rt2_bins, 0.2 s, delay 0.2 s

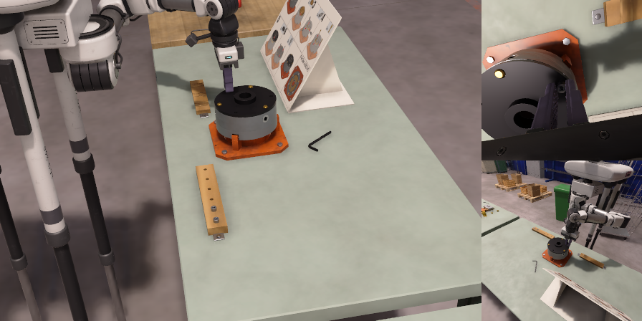R 543 161 130, 0 1 -100, -18 98 1, 12. Base. Camera 661 -1490 976, -5 83 -55, 100 2 -6

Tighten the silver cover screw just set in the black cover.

0 128 128 128 128 128 128 200 128 128 128
